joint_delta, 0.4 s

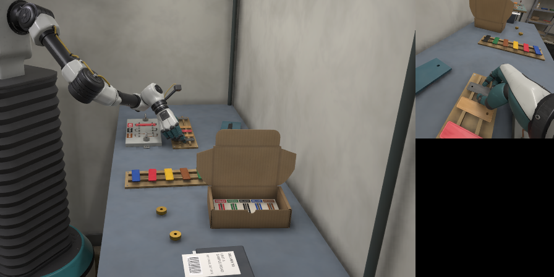R joints -19 53 89 7 -87 160, 259 -676 22, 31 -41 -86, -78 -62 2, 11, tips 17 28 124, 15 65 125, 7 43 68, -10 40 60, -21 40 54. Torso joints 421. Base. Camera -1078 -1493 652, 82 43 -37, 48 -88 3

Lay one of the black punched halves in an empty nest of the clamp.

R486516527517479513489t498506498i501496499m500500497r500501498l500501498 B500500500
